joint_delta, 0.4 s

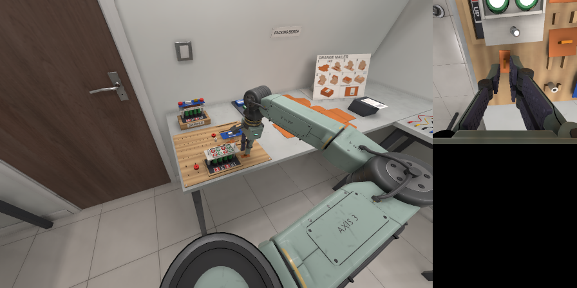R joints 66 101 -85 106 -78 92 -69, 698 -97 48, 0 0 -100, 94 34 0, 14. Torso joints 590. Base. Head 4 44. Camera 238 6 517, 72 5 -70, 7 -100 0

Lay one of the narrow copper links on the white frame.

R501487481508482485508500 B500500500 E499500
